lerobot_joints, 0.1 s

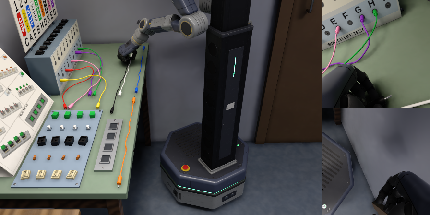R joints 73 -40 3 93 11 -52 -83, 72 -241 694, -50 0 -86, 86 0 -50, 9, tips 18 30 107, 18 65 108, 6 43 74, -10 40 66, -21 39 60. L joints 19 -31 -5 101 -38 -44 81, 292 314 785, 21 -7 -97, -33 -94 0, 1, tips 19 -34 106, 19 -55 109, 7 -44 64, -10 -41 57, -21 -41 52. Torso joints 692. Base. Camera -1093 826 1531, 73 -37 -58, -47 -88 -4
{"right_j1.pos": 73.5, "right_j2.pos": -39.8, "right_j3.pos": 3.4, "right_j4.pos": 92.8, "right_j5.pos": 11.2, "right_j6.pos": -52.0, "right_j7.pos": -82.9, "right_grip.pos": 10, "right_thumb_x.pos": 17.5, "right_thumb_y.pos": 29.7, "right_thumb_z.pos": 106.5, "right_index_x.pos": 17.5, "right_index_y.pos": 64.6, "right_index_z.pos": 107.8, "right_middle_x.pos": 6.3, "right_middle_y.pos": 43.2, "right_middle_z.pos": 74.2, "right_ring_x.pos": -9.6, "right_ring_y.pos": 39.9, "right_ring_z.pos": 66.2, "right_little_x.pos": -21.4, "right_little_y.pos": 39.1, "right_little_z.pos": 59.7, "left_j1.pos": 19.1, "left_j2.pos": -31.3, "left_j3.pos": -4.8, "left_j4.pos": 101.4, "left_j5.pos": -38.0, "left_j6.pos": -44.2, "left_j7.pos": 81.2, "left_grip.pos": 1, "left_thumb_x.pos": 18.5, "left_thumb_y.pos": -33.8, "left_thumb_z.pos": 106.4, "left_index_x.pos": 18.9, "left_index_y.pos": -54.8, "left_index_z.pos": 108.6, "left_middle_x.pos": 6.6, "left_middle_y.pos": -44.1, "left_middle_z.pos": 63.8, "left_ring_x.pos": -10.1, "left_ring_y.pos": -41.3, "left_ring_z.pos": 56.7, "left_little_x.pos": -21.3, "left_little_y.pos": -40.7, "left_little_z.pos": 51.9, "t1.pos": 691.6, "forward.pos": 0.0, "left.pos": 0.0, "turn_left.pos": 0.0}

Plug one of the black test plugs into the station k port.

{"right_j1.pos": 73.5, "right_j2.pos": -39.7, "right_j3.pos": 3.4, "right_j4.pos": 92.7, "right_j5.pos": 11.2, "right_j6.pos": -52.0, "right_j7.pos": -82.9, "right_grip.pos": 10, "right_thumb_x.pos": 17.5, "right_thumb_y.pos": 29.0, "right_thumb_z.pos": 106.4, "right_index_x.pos": 17.8, "right_index_y.pos": 65.0, "right_index_z.pos": 107.8, "right_middle_x.pos": 6.3, "right_middle_y.pos": 43.3, "right_middle_z.pos": 74.5, "right_ring_x.pos": -9.7, "right_ring_y.pos": 39.5, "right_ring_z.pos": 66.0, "right_little_x.pos": -20.9, "right_little_y.pos": 39.1, "right_little_z.pos": 59.4, "left_j1.pos": 21.0, "left_j2.pos": -29.1, "left_j3.pos": -7.0, "left_j4.pos": 103.2, "left_j5.pos": -38.4, "left_j6.pos": -49.8, "left_j7.pos": 82.4, "left_grip.pos": 0, "left_thumb_x.pos": 19.5, "left_thumb_y.pos": -49.8, "left_thumb_z.pos": 97.4, "left_index_x.pos": 21.9, "left_index_y.pos": -39.7, "left_index_z.pos": 97.8, "left_middle_x.pos": 6.6, "left_middle_y.pos": -44.3, "left_middle_z.pos": 63.7, "left_ring_x.pos": -10.5, "left_ring_y.pos": -41.6, "left_ring_z.pos": 56.1, "left_little_x.pos": -21.3, "left_little_y.pos": -41.7, "left_little_z.pos": 51.1, "t1.pos": 691.7, "forward.pos": 0.0, "left.pos": 0.0, "turn_left.pos": 0.0}
